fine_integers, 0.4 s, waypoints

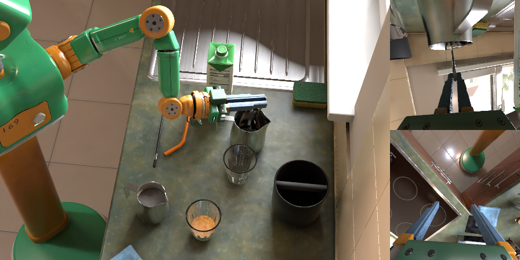R 347 -251 257, 0 0 -100, 0 100 0, 80. L 406 496 179, 47 87 -14, -88 48 1, 8. Camera 1039 -220 1472, -43 35 -83, 63 78 0
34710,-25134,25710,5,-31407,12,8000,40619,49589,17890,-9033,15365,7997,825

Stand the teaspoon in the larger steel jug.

34687,-25142,25702,5,-31393,25,8000,40608,49686,13267,-9123,15468,7926,0
